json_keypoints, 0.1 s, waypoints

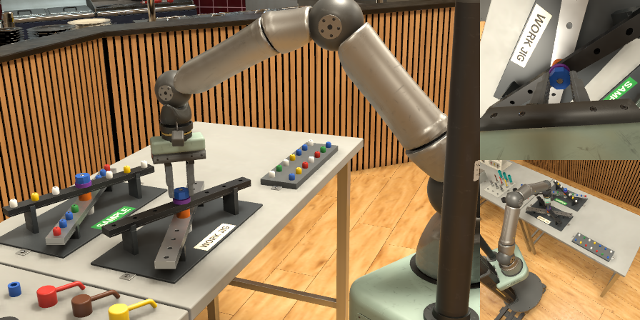R 507 324 902, 0 0 -100, 39 92 0, 31. Base. Camera -646 965 1422, 78 -54 -33, -58 -81 -4
{"arm": {"points": [507.1, 323.9, 1021.5, 497.3, 301.0, 901.4, 517.1, 347.6, 901.6]}, "base": [0.0, 0.0, 0.000]}

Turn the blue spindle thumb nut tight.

{"arm": {"points": [506.6, 324.2, 1022.9, 498.1, 319.3, 902.8, 515.6, 329.7, 902.9]}, "base": [-0.2, -0.1, 0.000]}
